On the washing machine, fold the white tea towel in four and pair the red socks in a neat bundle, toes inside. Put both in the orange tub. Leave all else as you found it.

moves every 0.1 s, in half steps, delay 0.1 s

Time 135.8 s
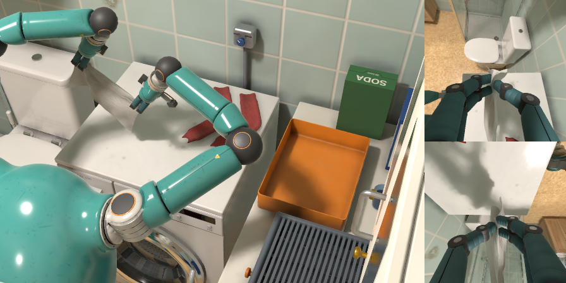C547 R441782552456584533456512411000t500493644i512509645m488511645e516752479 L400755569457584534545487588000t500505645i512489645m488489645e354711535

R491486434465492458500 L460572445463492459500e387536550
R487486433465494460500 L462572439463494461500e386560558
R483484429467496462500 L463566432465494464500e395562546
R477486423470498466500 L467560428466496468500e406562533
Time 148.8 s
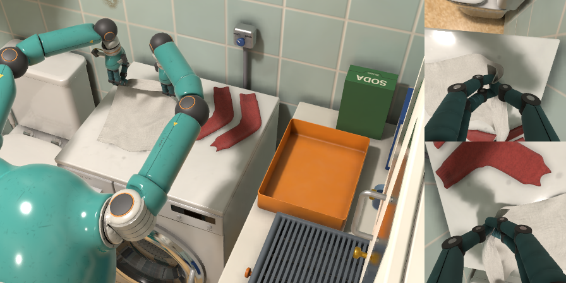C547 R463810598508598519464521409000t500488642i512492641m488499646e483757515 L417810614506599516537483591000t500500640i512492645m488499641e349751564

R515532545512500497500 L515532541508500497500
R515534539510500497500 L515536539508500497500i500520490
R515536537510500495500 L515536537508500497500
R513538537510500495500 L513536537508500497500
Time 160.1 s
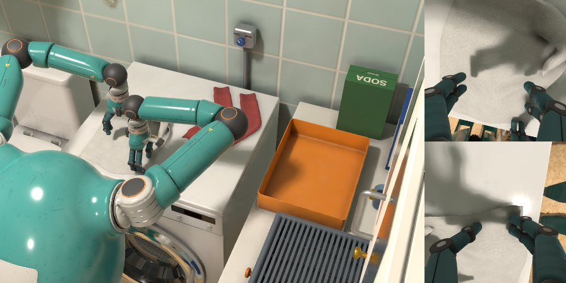C547 R439831538499600499463499407045t500468645i512531647m488531647e509765512 L425825567500600500598500479100t500559645i512442647m488442646e353754577

Ri500501500 L517502507500526500500
Rm500500499 L508502501500512500500
hold
hold
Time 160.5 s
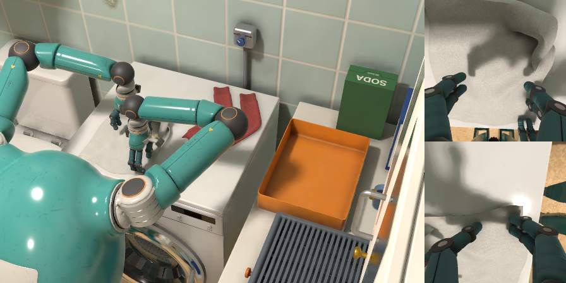C547 R439831538500600500463499407045t500468646i512531647m488531647e509765512 L428825568499600500593501463100t500559645i512442647m488442646e355755577

Ri500500499
L503510508
L507526520500500498500e504510502
Ri500500501m500499501 L514534533502500498500
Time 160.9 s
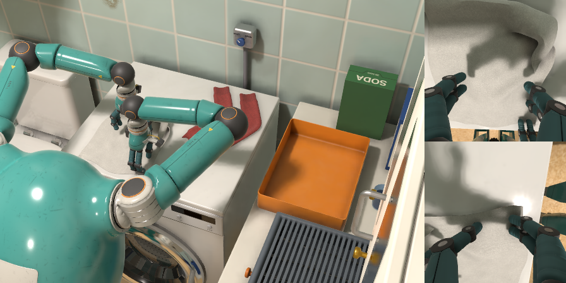C547 R440831538500600500463500407045t500469646i512531646m488531646e509765512 L428826569500600500593500463100t500559645i512442647m488442646e355755577

L521528543504498498500
Rt500499500 L527516548504498498500
L530506554506500498500
L532502556508500497500
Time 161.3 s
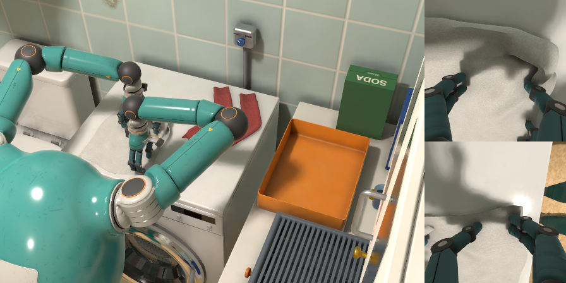C547 R439831538500600500463500407045t500468646i512531647m488531647e509765512 L434831580501600503593500463100t500559645i512442646m488442646e360759577

L532500556508500495500
L532498554510500495500
L534498554510500495500
L536500552510500495500
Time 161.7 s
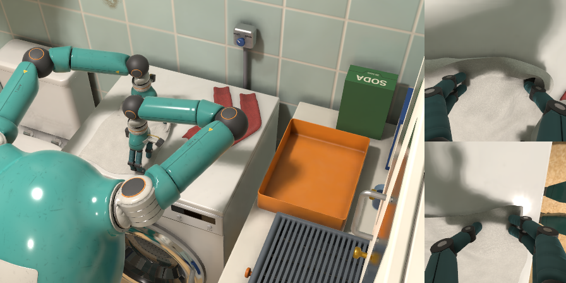C547 R439831538500600500463500407045t500468646i512530647m488530647e509765512 L441831592504599509593499463100t500559645i512442646m488442646e365761576

L536500552510500495500
L538500551512500497500
L538500549512500497500
L538498551512500495500
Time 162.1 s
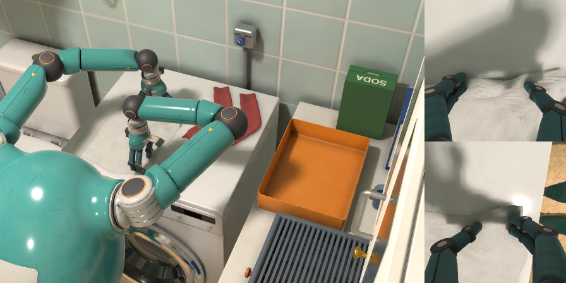C547 R439831538500600500463500407045t500468646i512530647m488530647e509765512 L448831602506599515593500463100t500559645i512442646m488442646e371763575

L536500552510500495500
L536500552510500495500
L538500551510500495500
L531488546508500497500
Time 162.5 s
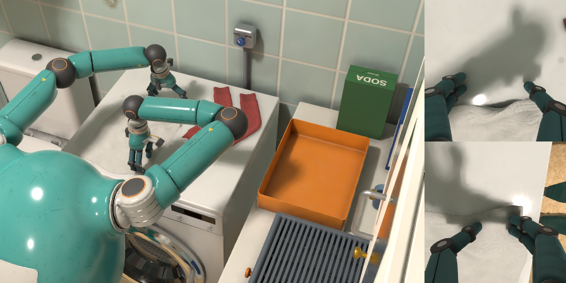C547 R439831538500600500463500407045t500468646i512530647m488530647e509765512 L456830614509597522593500463100t500559645i512442646m488442646e381767571

L522468532506500498500
L514454521
L507454514
L503466508
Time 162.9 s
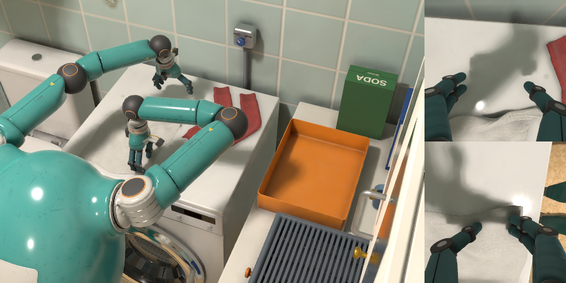C547 R439831538500600500463500407045t500468646i512530647m488530647e509765512 L460822620511596526593499463100t500559645i512442646m488442646e391767564

L500484504
L500496502
hold
hold
R500500502m500500499 L485500493496488500500t500492500i500509500m500509500
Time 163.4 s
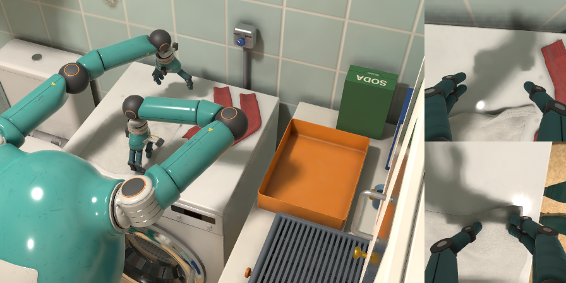C547 R439831538500600500463499407045t500468645i512530647m488530647e509765512 L460820621511596526593499463100t500559645i512442646m488442646e392766564

R502494502 L467498486492474501500t500488500i500512500m500513500
R502486506 L446494480490460501500i500512500m500513500
R503478508m500500501 L434494471488450501500t500493500i500512500m500513500
R505472510m500500501 L427494467486444499500t500496500i500512500m500513500
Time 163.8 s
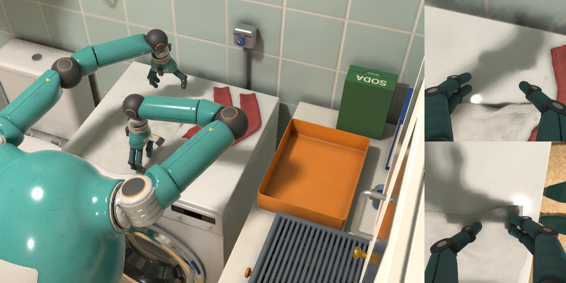C547 R440830539500600499463499407045t500468646i512531647m488530646e509765512 L454820618506597523598498480079t500549645i512453646m488453646e385763568

R507472514 L427494467484442499500t500495500i500512500m500512500e434472525
R507478520 L429496465484442499500t500493500i500506500m500505500
R510484523 L431498463484442501500t500491500i500505500m500505500
R512488529e498492500 L435502459486442499500t500488500i500504500
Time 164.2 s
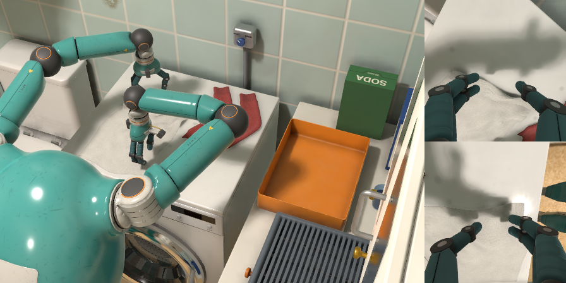C547 R441824542500600500463500407045t500468646i512531647m488530647e509762511 L438818610499599514598497522060t500543645i512465647m488466646e369757574

R515492535e496494502 L439502456490444497500t500493499i500507499m500507499
R517496547e496498504 L445504456494448496500t500498500i500502500m500502500
R522498557 L451506457494452496500t500495500i500504500m500504500
R524498560 L453508457494452496500t500485497i500510498m500510498
